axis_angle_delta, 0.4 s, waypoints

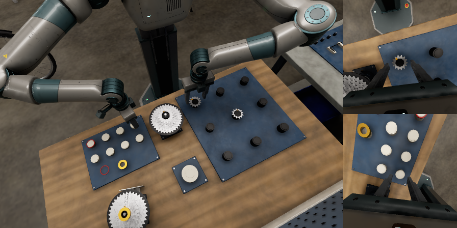R 416 -285 56, 0 0 -100, -97 -26 0, 53. L 416 37 62, 0 0 -100, 1 100 0, 76. Base. Camera 797 -178 799, -42 9 -90, 33 94 -6

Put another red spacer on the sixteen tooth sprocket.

right position: 0.0 -0.1 -4.3; rotation: -0.63 0.76 0.15 0.1
left position: 0.0 0.0 -2.2; rotation: 0.27 0.94 -0.19 0.1
base: 0.0 0.0 0.0
